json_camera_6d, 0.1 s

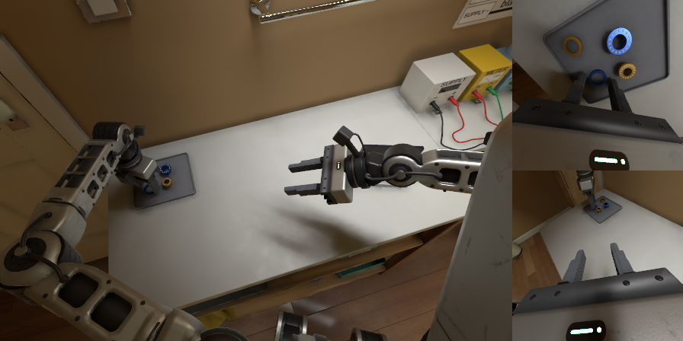R 79 19 600, -82 14 55, 21 -82 52, 47. L -299 41 775, 4 55 84, 93 28 -23, 42. Base. Camera 690, -4 -54 -84
{"right": {"position": [0.079, 0.019, 0.600], "rotation": [-0.523, -0.550, -0.651, 0.214, -0.824, 0.525], "gripper": 0.047}, "left": {"position": [-0.299, 0.041, 0.775], "rotation": [0.359, -0.788, 0.499, 0.932, 0.282, -0.226], "gripper": 0.042}, "base": [0.000, 0.000, 0.000]}

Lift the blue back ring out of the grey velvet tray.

{"right": {"position": [0.079, 0.019, 0.600], "rotation": [-0.523, -0.550, -0.651, 0.213, -0.824, 0.525], "gripper": 0.047}, "left": {"position": [-0.299, 0.046, 0.784], "rotation": [0.381, -0.784, 0.490, 0.924, 0.302, -0.235], "gripper": 0.042}, "base": [0.000, 0.000, 0.000]}
